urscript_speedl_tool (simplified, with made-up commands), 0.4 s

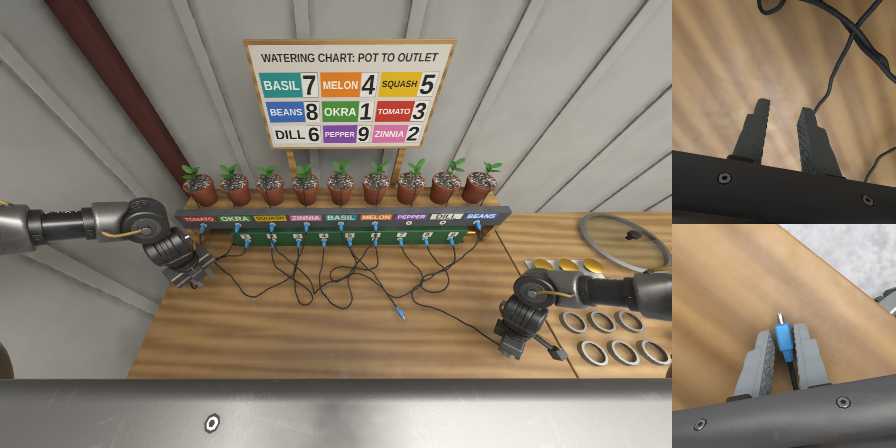R 519 763 120, 28 93 -22, -63 0 -77, 20. L -406 648 294, -8 99 7, 64 0 77, 27. Base. Head 0 52. Camera 781, 0 79 62, 100 0 0

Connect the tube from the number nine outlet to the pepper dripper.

right: speedl(in_tool([0.003, -0.001, -0.010, -0.01, 0.01, 0.00]), a=5)
right: rq_move(255)
left: speedl(in_tool([0.000, 0.000, 0.000, 0.00, 0.00, 0.00]), a=5)
left: rq_move(193)
set_base([0.000, 0.000, 0.000])
set_head([0.00, 0.00])
